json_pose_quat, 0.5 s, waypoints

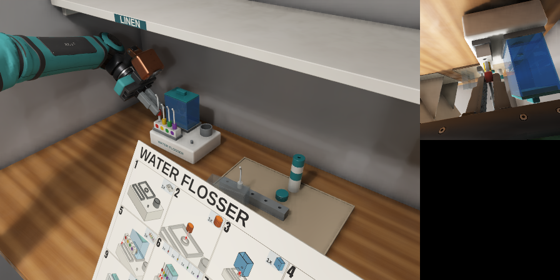R 681 82 977, 6 -81 -58, 100 7 0, 12. Camera 92 -566 1456, 65 51 -56, 62 -79 0
{"arm": {"position": [0.681, 0.082, 0.977], "rotation": [0.334, 0.607, 0.650, -0.312], "gripper": 0.012}}

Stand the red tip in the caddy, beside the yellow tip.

{"arm": {"position": [0.680, 0.081, 0.963], "rotation": [0.329, 0.607, 0.653, -0.313], "gripper": 0.009}}
